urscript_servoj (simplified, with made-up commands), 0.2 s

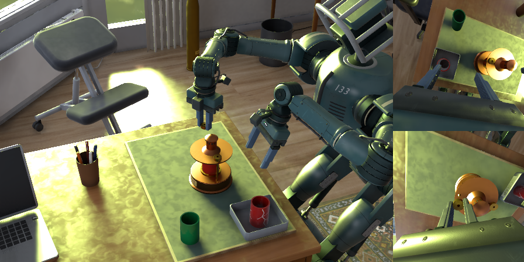R joints 99 25 -82 83 -83 102 -152, 502 -101 940, 0 0 -100, -52 86 0, 23. L joints 113 46 -88 117 -85 89 -104, 434 145 985, 34 -6 -94, 5 -100 8, 80. Torso joints 261. Base. Camera 1007 1242 1973, -27 -76 -59, -94 34 0
right: servoj([1.7214, 0.4391, -1.4336, 1.4520, -1.4558, 1.7856, -2.6507])
right: rq_move(201)
left: servoj([1.9787, 0.7944, -1.5434, 2.0485, -1.4847, 1.5558, -1.8072])
left: rq_move(70)
set_torso([0.261])
set_base([0.000, 0.000, 0.0000])

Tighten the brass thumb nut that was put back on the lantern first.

right: rq_move(215)
left: servoj([1.9872, 0.8292, -1.5382, 2.0780, -1.4920, 1.5599, -1.7764])
